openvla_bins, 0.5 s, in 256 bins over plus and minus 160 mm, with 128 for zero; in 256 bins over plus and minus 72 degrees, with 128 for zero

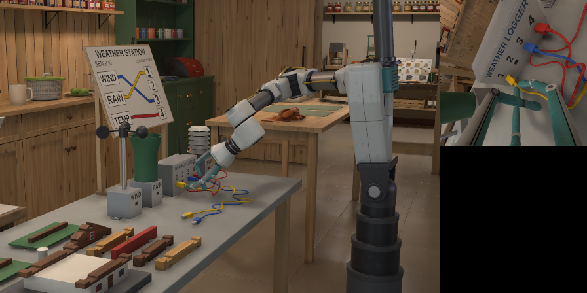R -110 121 2104, -71 57 40, 59 80 -10, 43, tips 0 53 154, 7 14 199, -8 13 199. Base. Camera 1305, 1 -98 -18

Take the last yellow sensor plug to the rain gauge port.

128 128 128 128 128 128 77 128 128 128 136 124 129 121 124 129 128 128 128
